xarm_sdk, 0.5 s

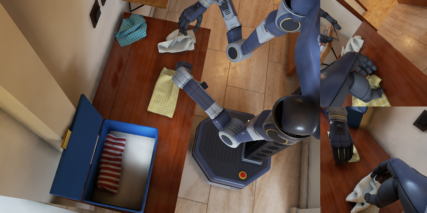R 431 -298 116, 1 25 -97, 75 63 18, 40, tips 15 19 125, 21 74 125, 4 74 125, -12 75 121, -27 77 109. L 417 -98 17, 16 -2 -99, 14 99 0, 46, tips 15 -16 124, 21 -78 126, 4 -77 125, -12 -78 122, -27 -79 109. Base. Camera 401 558 1233, 7 -37 -93, -97 -23 2
right.set_servo_cartesian([431.0, -297.6, 115.9, 169.7, -10.3, 131.9])
right.set_gripper_position(355)
right.move_thumb(14.8, 19.1, 124.6)
right.move_index(20.8, 74.1, 125.2)
right.move_middle(4.0, 74.3, 125.2)
right.move_ring(-12.3, 74.7, 121.5)
right.move_little(-27.4, 77.0, 109.4)
left.set_servo_cartesian([417.3, -98.1, 16.7, 179.8, 9.1, 172.1])
left.set_gripper_position(408)
left.move_thumb(14.9, -16.5, 124.4)
left.move_index(20.9, -77.6, 125.9)
left.move_middle(4.1, -77.4, 125.4)
left.move_ring(-12.3, -77.7, 121.5)
left.move_little(-27.1, -79.5, 109.2)
base.move(0.0, 0.0, 0.0)

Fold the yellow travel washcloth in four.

right.set_servo_cartesian([431.0, -297.7, 116.0, 169.7, -10.3, 131.9])
right.set_gripper_position(352)
right.move_thumb(15.0, 18.9, 124.6)
right.move_little(-27.4, 77.2, 109.3)
left.set_servo_cartesian([417.7, -95.4, 17.2, 179.8, 9.1, 172.1])
left.set_gripper_position(291)
left.move_thumb(14.9, -23.7, 124.4)
left.move_index(20.8, -69.7, 125.4)
left.move_middle(4.1, -70.5, 125.4)
left.move_ring(-12.2, -70.9, 121.5)
left.move_little(-27.1, -72.9, 109.2)
base.move(0.0, 0.1, 0.0)
